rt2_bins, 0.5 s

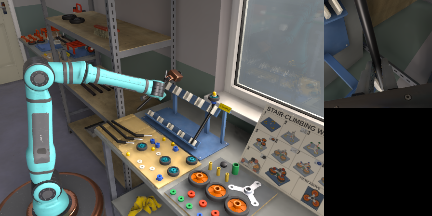R 181 700 179, -59 64 -49, -74 -19 65, 15. Base. Camera 1237 -387 924, -60 63 -49, 74 68 -2

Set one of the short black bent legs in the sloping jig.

0 127 145 132 171 129 169 255 128 128 128
